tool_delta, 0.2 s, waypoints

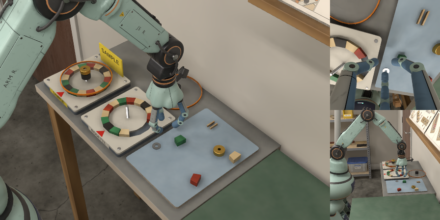R -4 943 931, 1 100 0, 42 -1 -91, 35, tips 0 -26 146, 22 13 146, -22 12 147. Base. Camera 1002, 0 69 72, 100 1 0

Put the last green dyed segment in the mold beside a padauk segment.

R514542512500499543499t500500500i500500500m500500500 B500500500
